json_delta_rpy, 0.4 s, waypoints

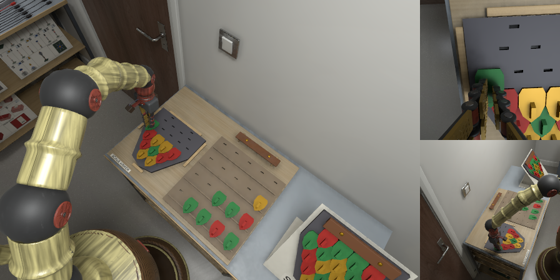R 572 350 54, -13 -1 -99, 1 -100 1, 7. Base. Camera 284 -223 1042, 36 29 -89, 65 -76 2

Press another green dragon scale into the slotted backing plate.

{"arm": {"position": {"x": -0.1, "y": -1.0, "z": -8.9}, "rotation": {"roll": 0.3, "pitch": 1.7, "yaw": -0.5}, "grip": 0.00}}
